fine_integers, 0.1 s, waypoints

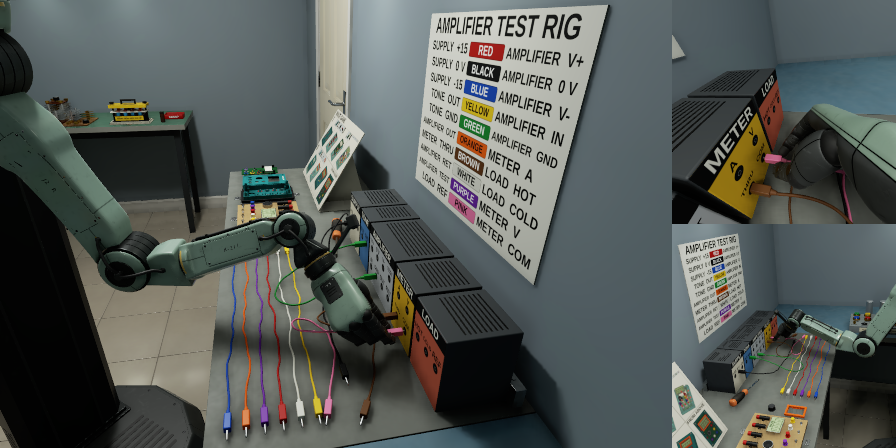R 728 252 48, 49 44 -76, 59 -80 -8, 2, tips 19 43 148, 21 74 150, 8 53 78, -13 50 69. Base. Camera 944 -334 576, -44 78 -44, 87 49 1
72839,25196,4769,-25750,-8055,-9141,196,1897,4250,14826,2105,7439,15013,842,5274,7798,-1349,5013,6942,0,0,0

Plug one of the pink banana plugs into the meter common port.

71879,24236,4448,-24650,-7571,-10709,1,1901,4556,14803,2021,7539,15066,833,5273,9011,-1361,4839,7997,-33,2,1
